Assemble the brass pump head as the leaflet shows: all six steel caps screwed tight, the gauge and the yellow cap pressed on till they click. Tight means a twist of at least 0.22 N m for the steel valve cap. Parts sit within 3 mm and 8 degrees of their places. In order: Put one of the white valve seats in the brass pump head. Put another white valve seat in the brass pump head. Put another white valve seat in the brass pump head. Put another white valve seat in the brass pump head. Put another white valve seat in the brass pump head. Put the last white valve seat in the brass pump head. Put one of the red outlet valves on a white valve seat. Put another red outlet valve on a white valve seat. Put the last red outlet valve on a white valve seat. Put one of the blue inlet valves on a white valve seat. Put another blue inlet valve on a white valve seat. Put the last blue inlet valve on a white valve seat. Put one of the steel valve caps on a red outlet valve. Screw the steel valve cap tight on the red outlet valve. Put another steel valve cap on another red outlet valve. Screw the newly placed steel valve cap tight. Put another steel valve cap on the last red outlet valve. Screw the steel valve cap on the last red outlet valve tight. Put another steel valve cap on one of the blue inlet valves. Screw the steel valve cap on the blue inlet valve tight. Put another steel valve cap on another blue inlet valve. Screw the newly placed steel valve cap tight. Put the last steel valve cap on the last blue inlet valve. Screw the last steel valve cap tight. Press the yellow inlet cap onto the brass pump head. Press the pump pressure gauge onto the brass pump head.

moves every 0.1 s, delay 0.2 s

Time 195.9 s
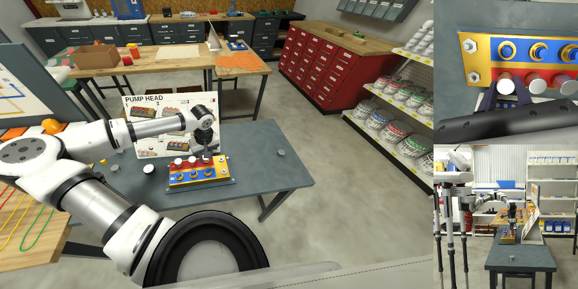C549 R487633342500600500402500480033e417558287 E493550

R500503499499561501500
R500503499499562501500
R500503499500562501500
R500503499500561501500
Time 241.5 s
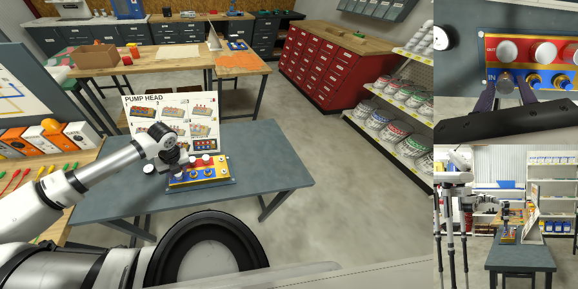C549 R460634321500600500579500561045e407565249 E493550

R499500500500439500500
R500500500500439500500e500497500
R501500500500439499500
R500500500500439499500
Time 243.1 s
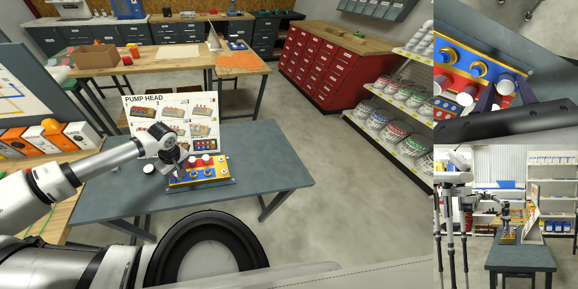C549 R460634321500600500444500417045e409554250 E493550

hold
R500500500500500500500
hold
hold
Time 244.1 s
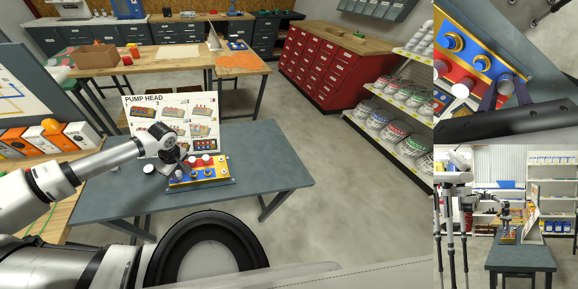C549 R460634321500600500445500417033e409555250 E493550

R500500500500554501500e498510500
R500500500500555501500
R500500500500554501500
R500500500500554501500
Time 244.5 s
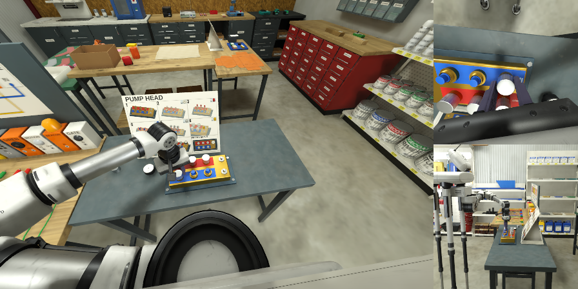C549 R460634322500600500404500472033e408558249 E493550

R500500500500554501500
R501500500500554501500
R501500500500554501500
R501500500500555501500
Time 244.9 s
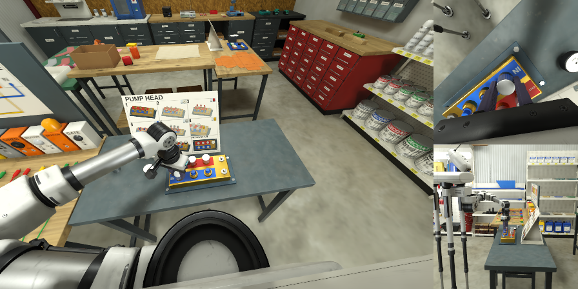C549 R460634321501600500413501549033e408560249 E493550

R501500499501555501500
R501500499501554501500
R501500499501554501500
R501500499500553501500e499507501
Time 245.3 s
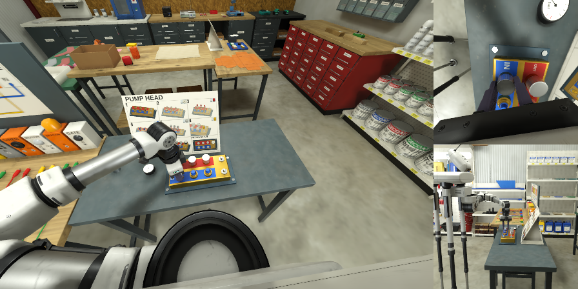C549 R460634322501600500474500597033e407562249 E493550

R501500499500544501500
R501500499500532500500
R501500499500521500500
R501500498500514500500
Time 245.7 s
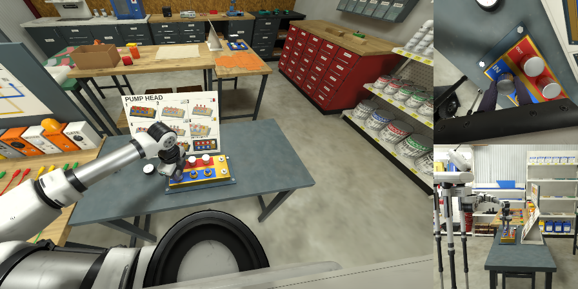C549 R460634322500600500541500591033e407564249 E493550

R501500498500511500500
R501500498500511500500
R501500498500511500500
R501500498500511500500
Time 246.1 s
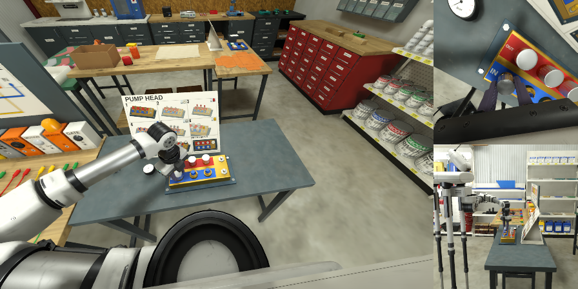C549 R460634322500600500560500580033e407565249 E493550

R501500498500511500500
R501500498500510500500
R500500499500508500500
R500500499500505500500
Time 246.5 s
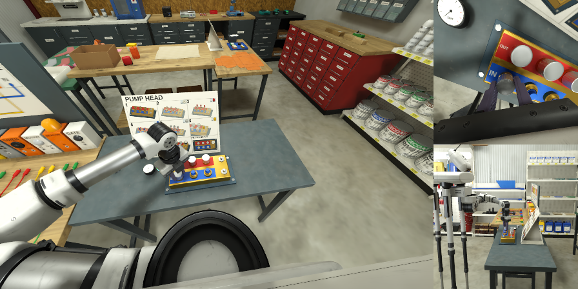C549 R460634322500600500571500570033e407565249 E493550

R500500499500503500500
R500500499500503500500
R500500500500503500500
R500500500500505500500
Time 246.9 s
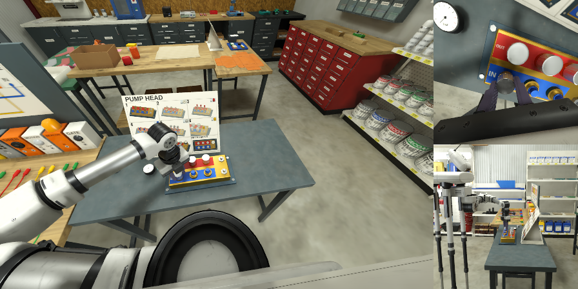C549 R460634321500600500576500564033e407565249 E493550

R500500500500507500500
R500500500500509500500
R500500500500508500500
R500500500500506500500
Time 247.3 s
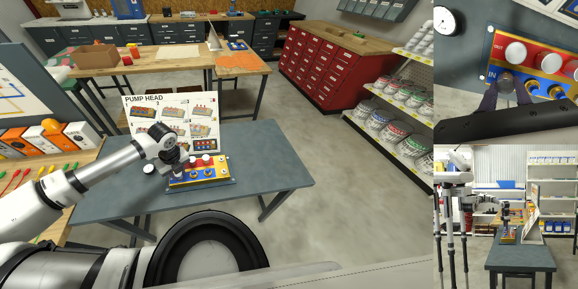C549 R460634321500600500581500559033e407565249 E493550

R500500500500505500500
R500500500500505500500
R500500500500500500500
hold
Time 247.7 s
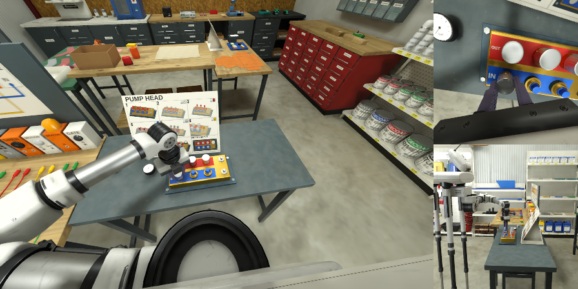C549 R460634321500600500585500553033e407565249 E493550

hold
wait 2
R500500500500499500514
hold
hold
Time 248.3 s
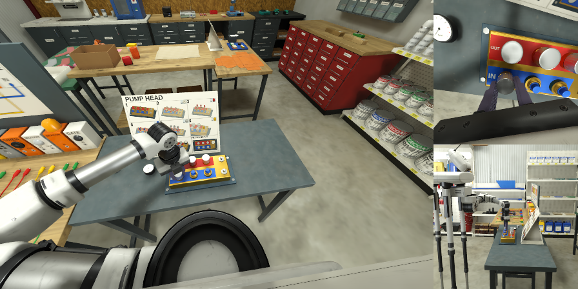C549 R460634321500600500585500553033e407565249 E493550

hold
R500499500500499500504
R500494500
R499486500
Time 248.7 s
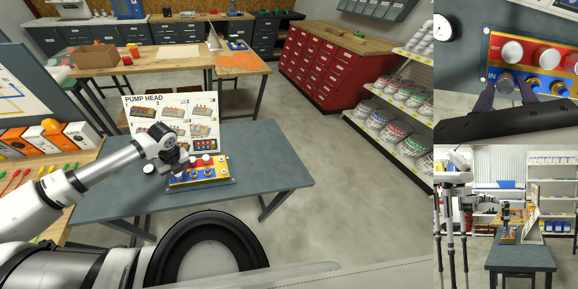C549 R460634321500600500584500553051e407565249 E493550

R489481502500493500500
R477480504500483500500
R464488507500472500500
R455498509500464500500
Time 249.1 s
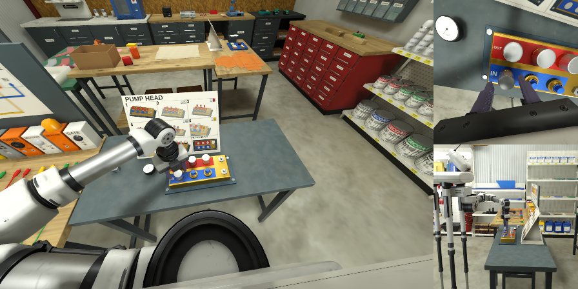C549 R457628322500600500580500560050e407562246 E493550

R450506509500460500500
R449507509500459500500
R449508509500460500500
R449508510500460500500
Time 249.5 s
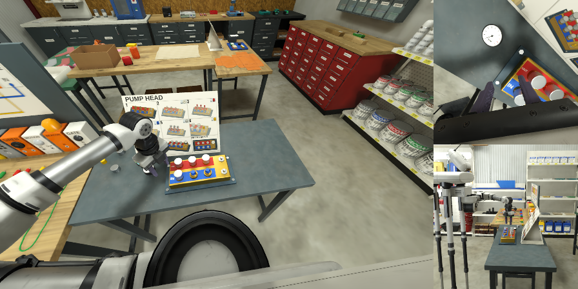C549 R438628326500600500539500592050e408561241 E493550

R449508510501459500500
R450507510501459500500
R450507509500460501500
R450508509500460501500
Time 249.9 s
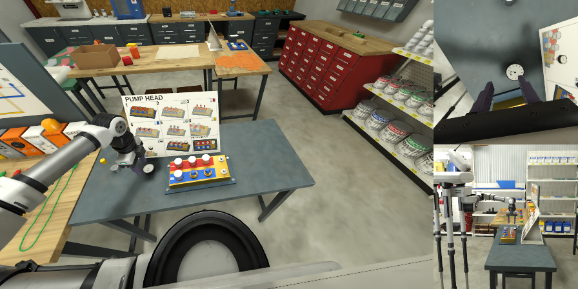C549 R416631330501600500479500598050e408562241 E493550

R450508510500460500500
R450508510501460500500
R455508509501464501500
R461508508500469501500
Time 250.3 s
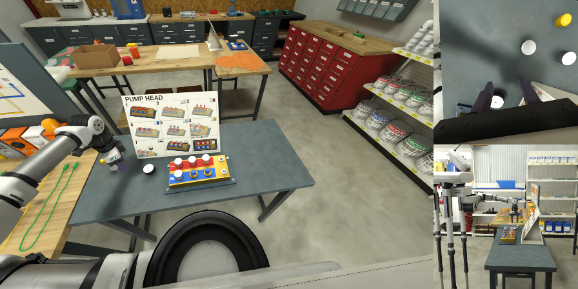C549 R395634334501600500428501569050e407564246 E493550

R473510506500479500500
R484511504500489500500
R494508502501496501500
hold
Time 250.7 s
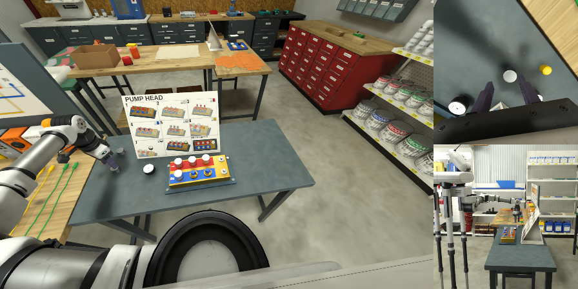C549 R381638337501600500407501536050e407567252 E493550

hold
R500500500
hold
R501504502
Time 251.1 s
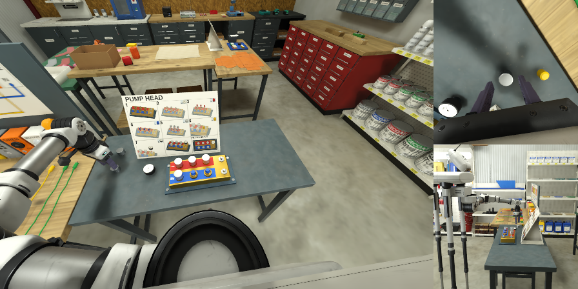C549 R380640337500600500406500534050e407568251 E493550

R502508504
R501512504
R500514503
R501515501
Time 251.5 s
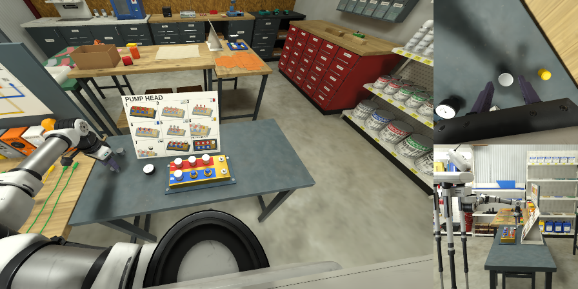C549 R380643338500600500406500534050e406569253 E493550

R501515500
R500512500
R500508501
R500504501
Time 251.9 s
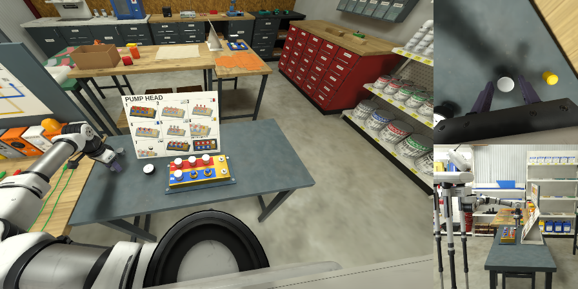C549 R380649338500600500406500534050e406572253 E493550

R500502500
hold
R500500500500500500472
hold
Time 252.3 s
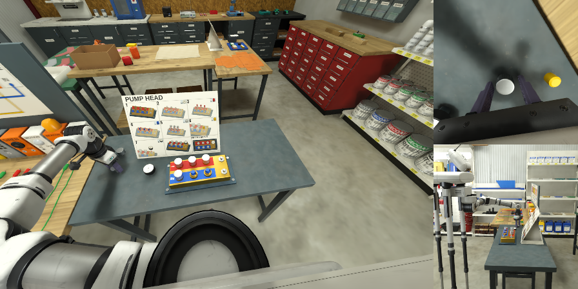C549 R380650338500600500406500534050e406573254 E493550

hold
hold
hold
hold
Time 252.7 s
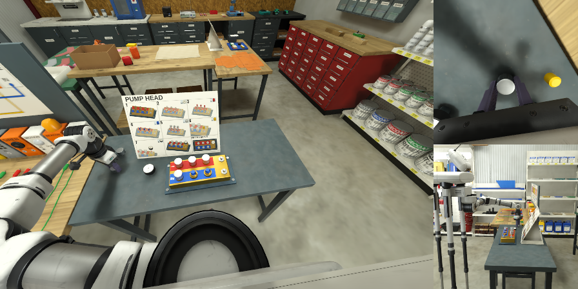C549 R380650338500600500406500534033e406573254 E493550

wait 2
R501491500
R502481499500499500500
R509471498500491500500
R519466497500482499500
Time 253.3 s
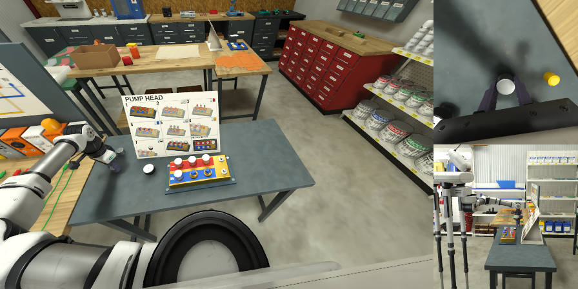C549 R381646338500600501406500534033e406571253 E493550

R533469495500474499500e502480486
R545475493500469499500e502482486
R552483492499467500500
R554488492499467499500
